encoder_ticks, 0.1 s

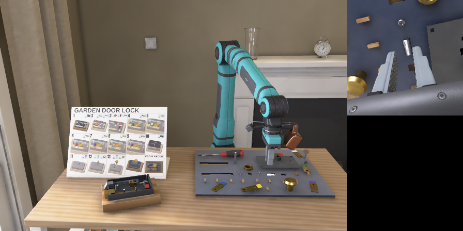R joints -15 -1 110 -1 72 -77, 612 142 80, 0 -1 -100, -100 -3 0, 23. Camera 1789 -126 681, -94 -9 -33, -8 100 -3
1881,2034,3294,2041,2865,1172,23

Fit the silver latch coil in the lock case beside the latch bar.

1867,2042,3315,2047,2836,1186,23
